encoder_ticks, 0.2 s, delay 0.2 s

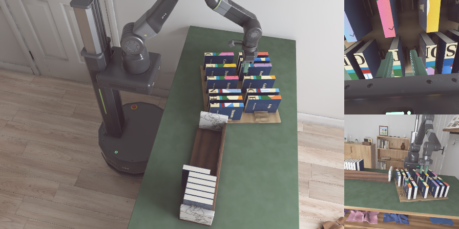R joints -12 46 76 -3 57 2, 626 46 168, 3 -3 -100, -20 98 -4, 33. Torso joints 504. Base. Camera 531 -1148 1281, -14 59 -80, 97 23 0
1910,2569,2907,2019,2701,2070,33,504,0,0,2048

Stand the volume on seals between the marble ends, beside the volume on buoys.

1832,2693,2655,2052,2965,2108,33,504,0,0,2048
